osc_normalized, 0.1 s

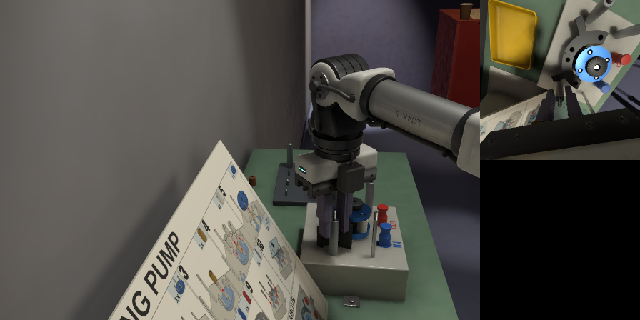R 638 82 961, 0 0 -100, -81 -59 0, 21. Base. Camera 645 715 1348, 19 -90 -40, -98 -18 -5

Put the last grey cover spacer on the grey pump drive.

[0.000, 0.000, 0.050, 0.000, 0.000, 0.000, 0.62, 0.000, 0.000, 0.000]
